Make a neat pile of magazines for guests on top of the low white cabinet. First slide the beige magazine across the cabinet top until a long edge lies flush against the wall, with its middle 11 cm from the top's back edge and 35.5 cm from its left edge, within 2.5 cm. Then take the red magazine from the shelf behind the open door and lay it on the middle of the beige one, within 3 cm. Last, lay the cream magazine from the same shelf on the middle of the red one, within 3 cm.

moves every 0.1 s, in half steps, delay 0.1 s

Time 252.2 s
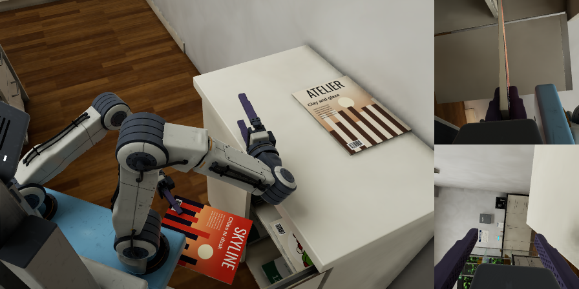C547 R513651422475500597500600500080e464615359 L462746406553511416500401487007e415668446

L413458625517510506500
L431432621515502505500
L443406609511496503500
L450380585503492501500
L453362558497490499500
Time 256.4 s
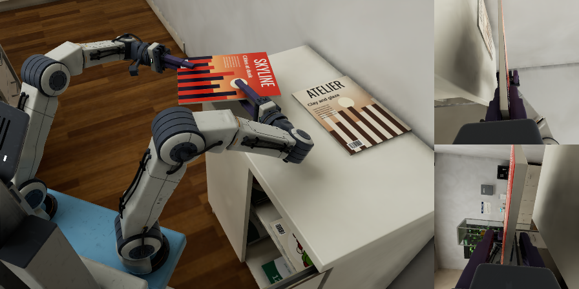C547 R511650443450500587500600500036e479620368 L481650465587500452500400500007e388632435

hold
hold
hold
R500498500
hold
hold
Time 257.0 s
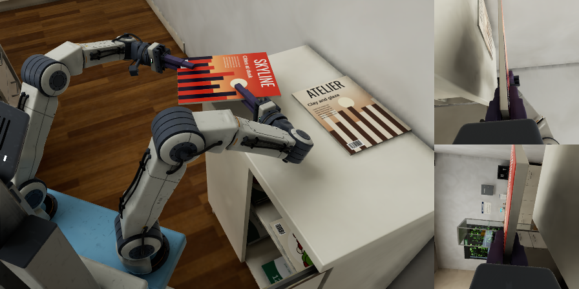C547 R511650443450500587500600500007e479620368 L481650465587500451500400500007e388632435

R500500500
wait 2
L500498500500500500540
L500498500500500500540
L500498500500500500540
L500502500500500500540
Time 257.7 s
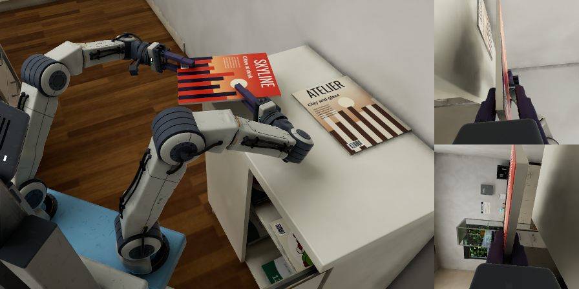C547 R511651443450501587501600499007e479620368 L481650465587500451500400500047e388632435

hold
hold
hold
hold
hold
hold
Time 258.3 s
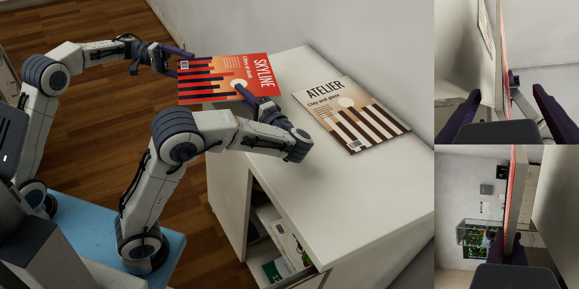C547 R511650443450501587501600499007e479620368 L481650465587500451500400500080e388632435

R505498497501504502500 L489500504
R518498492501510502500 L468500512
R538496485499520503500 L440506516
R558496480498530504500 L417518516
R575496475496538505500 L431542496500502500500
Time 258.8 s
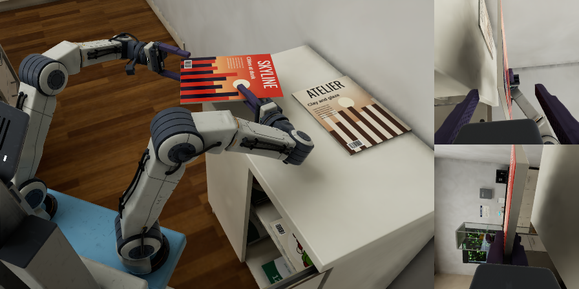C547 R515650442457501590500600498007e477619366 L475651467588500452500400500080e384631436

R585496471493544504500 L476572463
R593498469493548504500 L523596431501504502500
R596498470494550506500 L548608415501504502500
R597500472494552506500 L553610409502504503500
R596500474494552506500 L553612409
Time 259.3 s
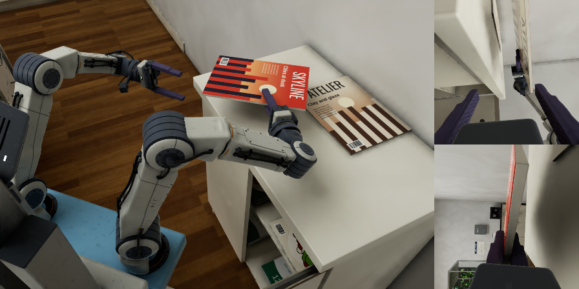C547 R533650436489506599495600493007e473618362 L473668457587500450500400499080e387631434

R595500477493552504500 L553610409502502503500
R596504479494550506500 L552612407503500505500
R596506481494550506500 L552610407
R597508483494550506500 L552610407503498505500
R598510485493550504500 L551612408504496507500
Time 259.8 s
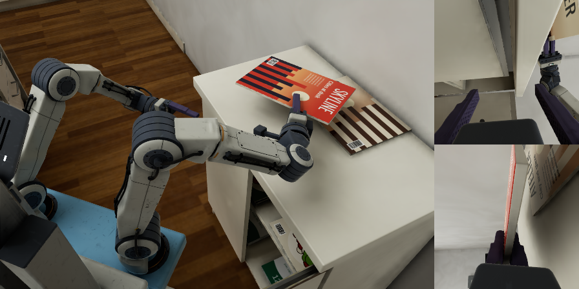C547 R554651431526512596488599490007e469616361 L485691438586503450502400498080e399636432

R596512486493550504500 L551610408504496507500
R591512489493546504500 L552610410505494509500
R581512492495542503500 L553612409505494509500
R569510495497534502500 L553612409505492509500
R554508497497526502500 L554612411505490509500
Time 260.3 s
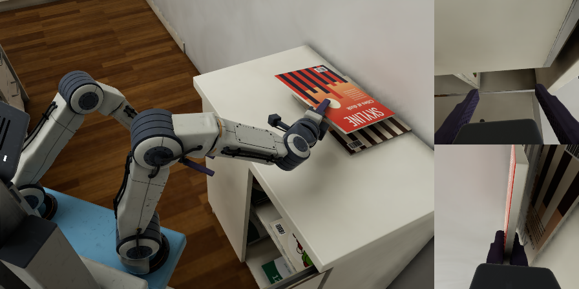C547 R573654429557519580481598490007e470617363 L496715418588509453507400495080e414645428

R536506498498516501500 L557612416506486510500
R516502500500508500500 L561614418506482510500
L566614427504476511500
L572612437504470514500
R500496500 L573602451504466514500
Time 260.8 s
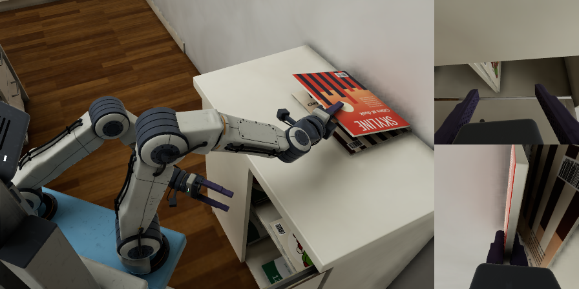C547 R579656428564521574479597490007e471617364 L510739401592517464515401493080e431660414

L569586464504462514500
R500496500502500496500 L556566477502466511500
L543544487501472509500
L527526494499480505500
L514512496
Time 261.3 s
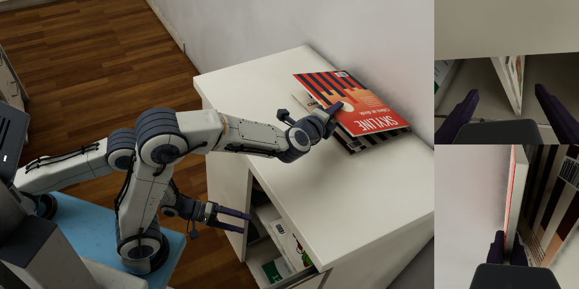C547 R579656428565520574480597491007e471617364 L522754395596525486525403496080e438669400

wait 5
R500496500
hold
hold
R505498501501500502500
R511500503
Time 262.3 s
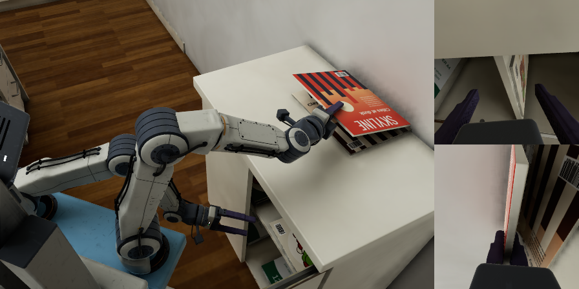C547 R579656428564521574480597491007e472617364 L523755394596526489526403498080e438670399

R516504507500500504500
R517508509500500504500
R513510506
R508512502499500503540
R503508501500500500540
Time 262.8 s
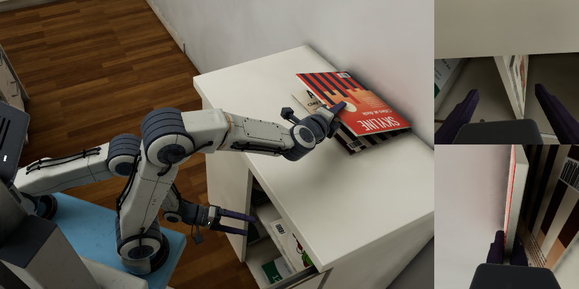C547 R582658430564523574476597490007e475618365 L523755394596526489526403498080e438670399

R500502500500500500540
R500500500502500499515
hold
R499500498500500500500
R500502500498500501500
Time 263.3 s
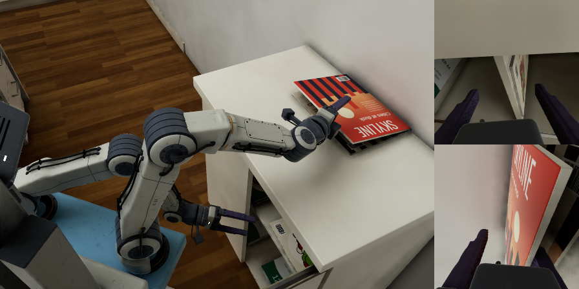C547 R582658430564523574476597490052e475618365 L523755394596526489526403498080e438670399

R501506502494500510500
R504510502490500519500
R506510503488500528500
R505508501488500530500
R504506502488500530500
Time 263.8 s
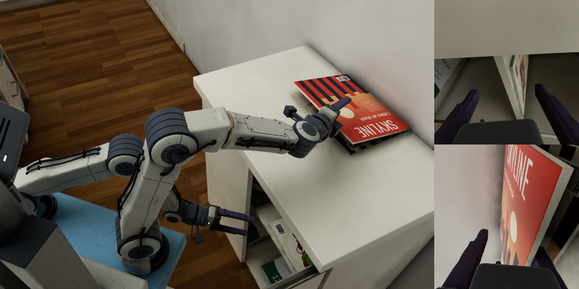C547 R583660430560534572466593485052e477619366 L523755394596526489526403498080e438670399

R503504501486500531500
R499504498486500531500
R494504494487502529500
R482504489490502522500
R470502485
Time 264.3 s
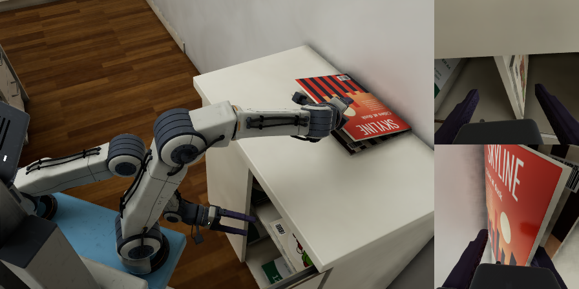C547 R583661430551553568447581476052e480621367 L523755394596526489526403498080e438670399

R458500480
R450498478
R444498475500500500500
R441492474
R445482474
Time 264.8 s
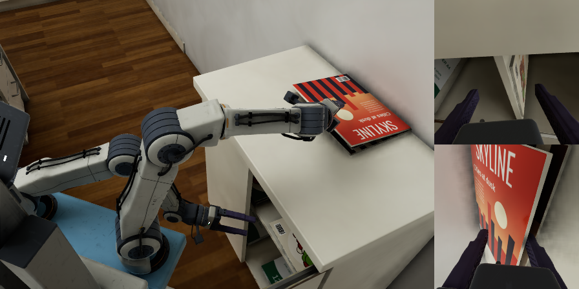C547 R574661426549555567444579476052e470617364 L523755394596526489526403498080e438670399

R453470479
R470474488
hold
R496496498
hold
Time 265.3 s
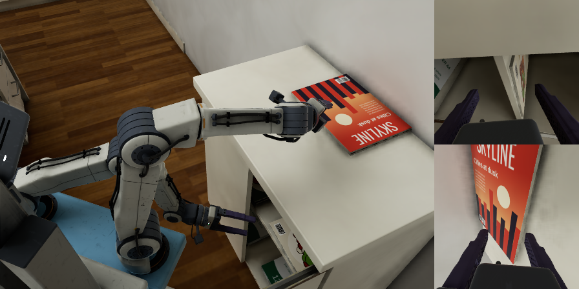C547 R566657422549555567444579475052e464615362 L523755394596526489526403498080e438670399

hold
hold
R485486497502498499508 L514504496
R468472493503492498521 L532508491501502502500
R442462496508478493500 L556514486
R428464503515462489507 L575520482503504501500
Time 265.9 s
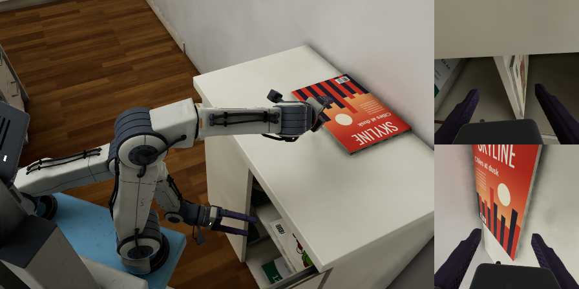C547 R563654422548554569445580475073e460614361 L526756394596526489526403497080e439672398

R414470508520452483500 L589524478502504499500
R409476511524446481500 L595526477502504499500
R406482509527446479500 L594524478500504500500
R407490508529446478500 L589522483
R405494504531446477500 L577520485
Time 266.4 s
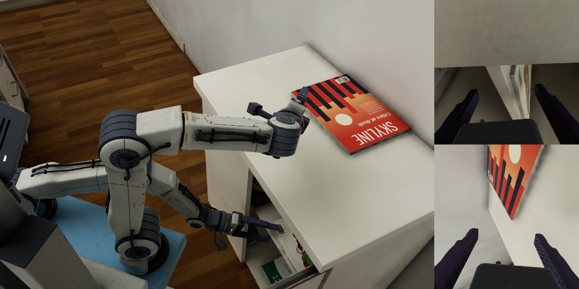C547 R545649423526538589465590472080e456614359 L545761389596526486526403496080e442686395

R404498502533448476500 L563516489
R403502501534448478500 L546512492
R404506498534450478500 L534508494
R409510495532454479500 L520506498
R415512494530458480500
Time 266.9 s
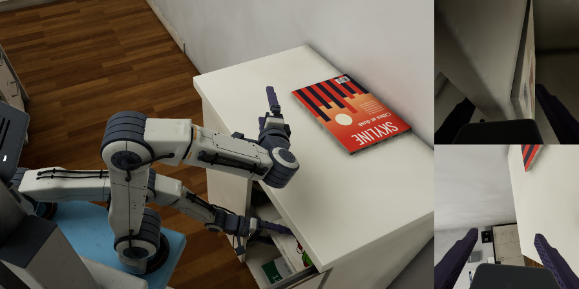C547 R525649423495513599489598486080e460614358 L557764387595526486526403496080e443697394

R431512494526466485500
R449510495519474489500
hold
R486504499
hold
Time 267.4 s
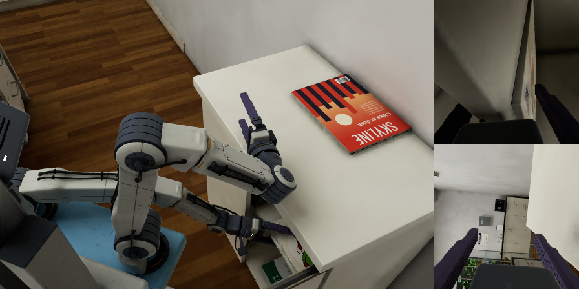C547 R513651422476500597500600500080e464615359 L557764387596526486526403496080e443698394

hold
R500500500
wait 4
R500502500
hold
hold
hold
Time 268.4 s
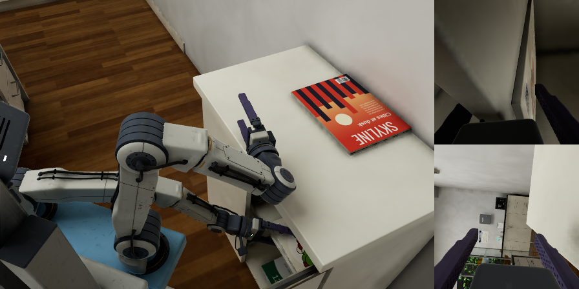C547 R513651422475500597500600500080e464615359 L557764387596526486526403496080e443698394

hold
L500508500
L500514500
L500516500
L499514498
L499516498
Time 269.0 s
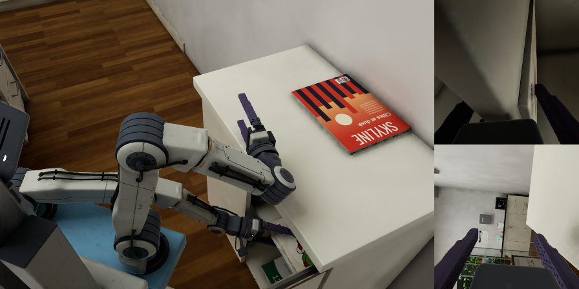C547 R513651422475500597500600500080e464615359 L558765387596525486525403496080e443700394

L497516499
L486518499
L474518499
L456518500
L442518499
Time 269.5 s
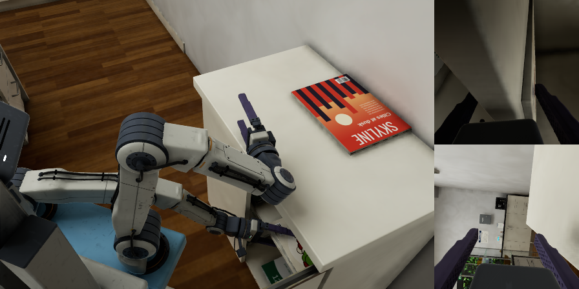C547 R513651422475500597500600500080e464615359 L555766387596524486523403496080e443698394

L433520500
L428520500
L428520500
L430520499
L439520498
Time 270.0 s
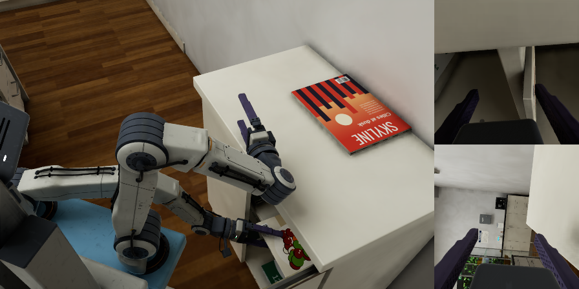C547 R513651422475500597500600500080e464615359 L543766387596523486523403497080e443688394

L449520500
L465520499
hold
hold
hold
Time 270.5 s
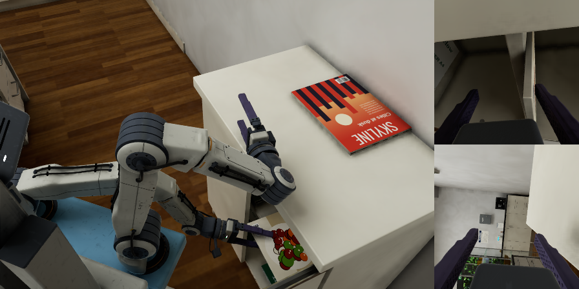C547 R513651422475500597500600500080e464615359 L537766387596523486523403496080e442686395

L489498504499506494500
L487476510496510481500
L488456511494512469500
R500498500 L493444508493512465500
L496460505495510475500
L498480501496506486500
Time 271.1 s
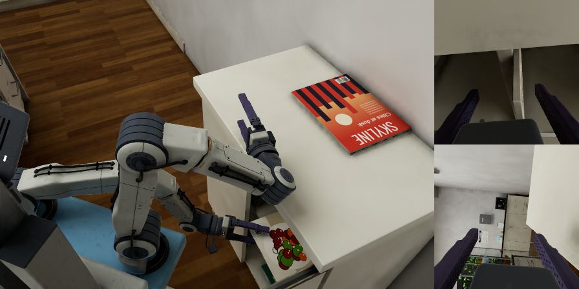C547 R513651422475500597500600500080e464615359 L536759389598507479507400498080e442689399

hold
L500500500501500497460
L500498500502500499460
L500498500500500500460
L500500500500500500460
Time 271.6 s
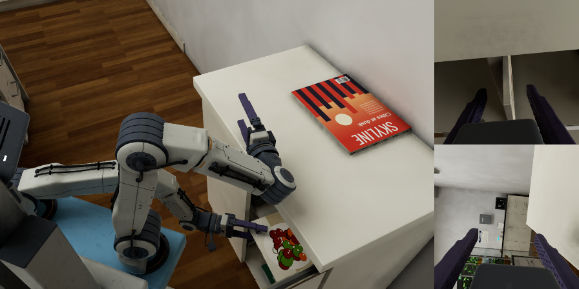C547 R513651422475500597500600500080e464615359 L535758389597503478503400499032e442689400

hold
hold
L498506501
L496494500
L492478498
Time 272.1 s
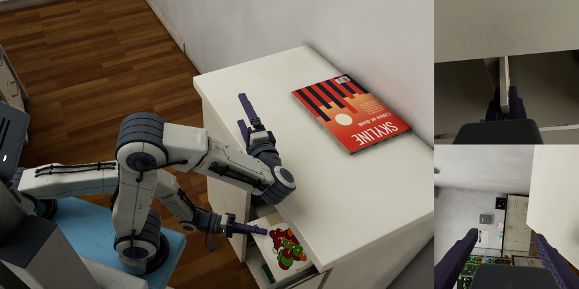C547 R513651422475500597500600500080e464615359 L536757389597500477500400500007e442690400

L485456495
L483440491
L486448492
L494464497
hold
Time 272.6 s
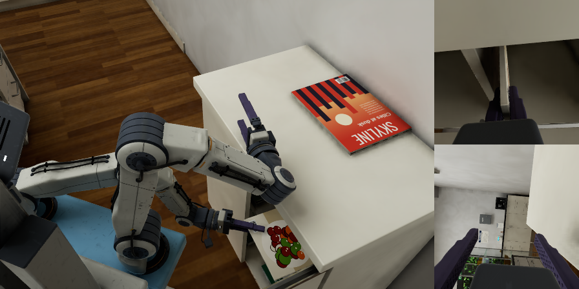C547 R513651422475500597500600500080e464615359 L533749388597505478505400499007e441678399

hold
hold
L500498500500500496500
hold
hold
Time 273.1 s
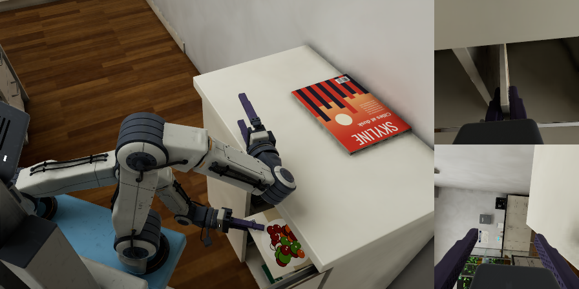C547 R513651422475500597500600500080e464615359 L532748388597504478504400499007e441678399

L482500489499508491500
L458502480501518486500
L417504472501530481500
L382502472500538479500
L354498480500544484500
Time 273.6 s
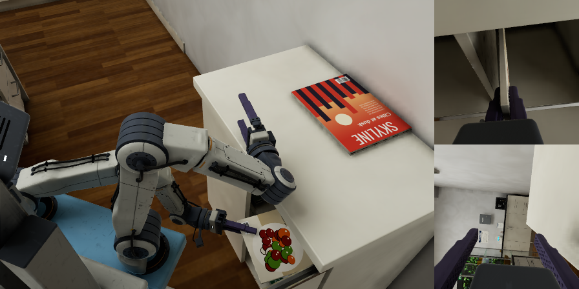C547 R513651422475500597500600500080e464615359 L521748384593496463495400498007e441681404

L342496495499548491500
L341494516501550497500
L343494536502550503500
L347494554506548506500
L351494570507544508500
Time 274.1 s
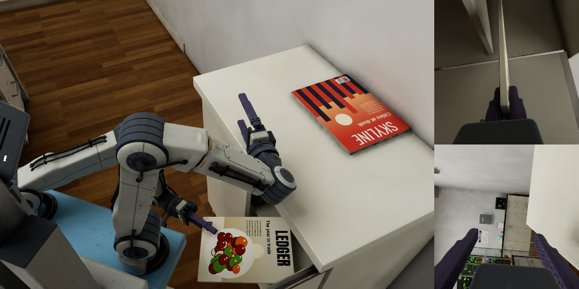C547 R513651422475500597500600500080e464615359 L488748387574497432494400498007e433677426

L358496582509540508500
R500500500 L364494593512536509500
L374490601517530509500
L383484609518526508500
L398472619520518507500
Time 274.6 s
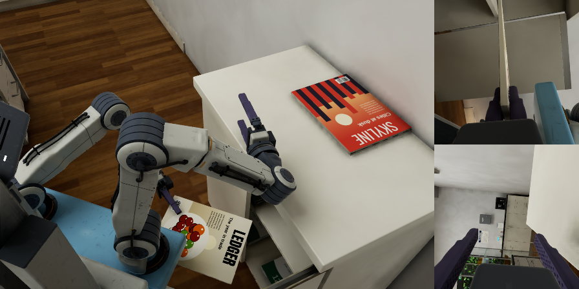C547 R513651422475500597500600500080e464615359 L460746407553510416501401488007e414669447

L415458624519510505500
L430430619516500504500
L444404607509494504500
L450378582503490501500
L456362556497490499500
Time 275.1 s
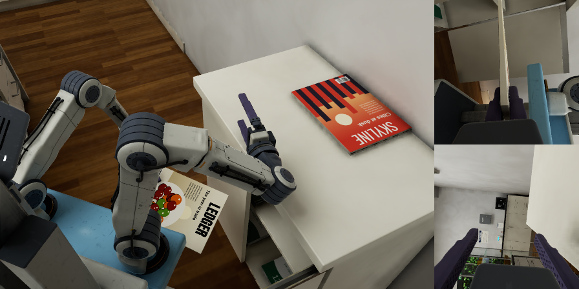C547 R513651422475500597500600500080e465615359 L445732430551522417505403477007e395653452

L456350528494490497500
L458344508491492496500
L460342491489494493500
L463342480488496491500
L467342475489494488500
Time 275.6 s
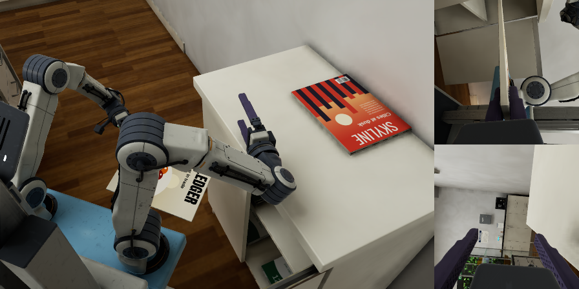C547 R513651422475500597500600500080e465615359 L437699432556517419504402482007e382633440

L476340475488492486500
L494340485488488484500
L519344501488484484500
L554364529488480486500
L584388557486476492500
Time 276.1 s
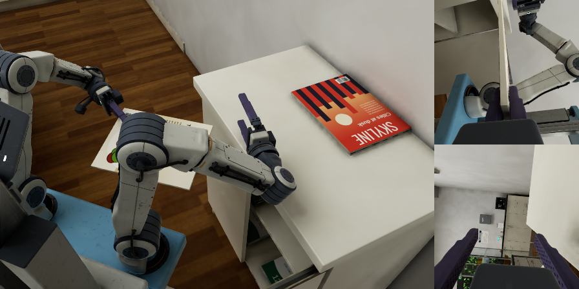C547 R513651422475500597500600500080e465615359 L437667431565506424496401489007e374621423

L607418581485472495500
L618438596487470498500
L625456603488470500500
L626466605488470500500
L623474600488470500500
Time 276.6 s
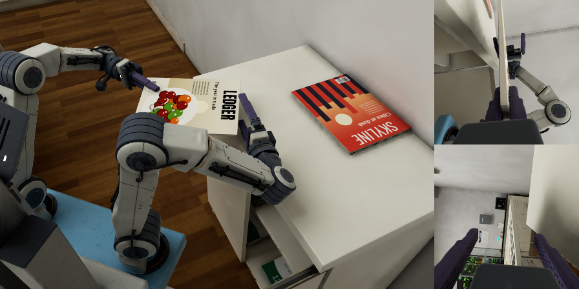C547 R513651422476500597500600500080e464615359 L461654450579501439498400496007e380625428

L612480593490472499500
L590484575493478500500
L567490556495484499500
L540494532496490498500
L519498517498494497500
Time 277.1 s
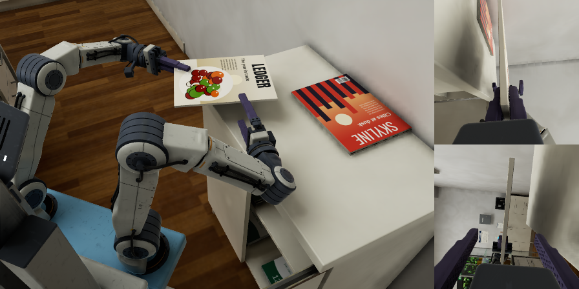C547 R513651422476500597500600500080e464615359 L479650464587499451499400500007e387631435

hold
hold
hold
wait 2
R502498515500492500492
R506498534500484500477
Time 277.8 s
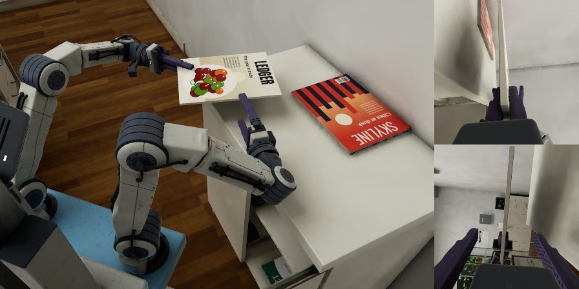C547 R513651423475500597500600500078e465615359 L480651465588499452499400500007e387632435

R511496558499474498500
R511496575499468498486
R502496580499468498500
R491498577500472500493
R482498561500478500500
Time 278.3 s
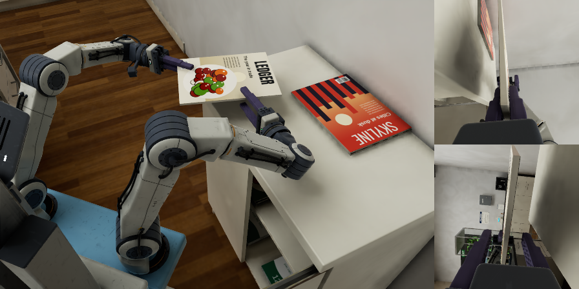C547 R514650437455501589501600499036e477619365 L480651465588499452499400500007e387632435

R479498544500486500500 L500498500498500497500
R486498524
R493500511
hold
R498500501500500500464 L500496500
